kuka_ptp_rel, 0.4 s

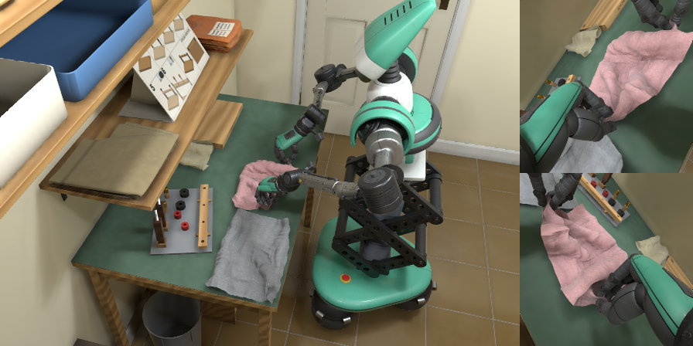R joints 66 25 -82 124 25 -82 63, 384 77 52, 3 3 -100, 86 50 4, 0, tips 15 28 122, 21 42 122, 5 42 123, -12 47 122, -28 49 109. L joints 41 103 -58 136 64 -25 19, 386 285 51, 3 -1 -100, -86 51 -3, 0, tips 16 -37 125, 23 -51 126, 5 -49 127, -12 -47 122, -28 -58 108. Torso joints 198. Base. Camera 133 1469 1286, 18 -72 -67, -97 -25 0

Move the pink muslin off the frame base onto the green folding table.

R: PTP_REL {A1 -2.86, A2 0.12, A3 -3.15, A4 1.82, A5 -4.95, A6 -0.56, A7 2.49}
L: PTP_REL {A1 -0.03, A2 1.73, A3 -6.10, A4 2.06, A5 -11.17, A6 3.75, A7 7.84}
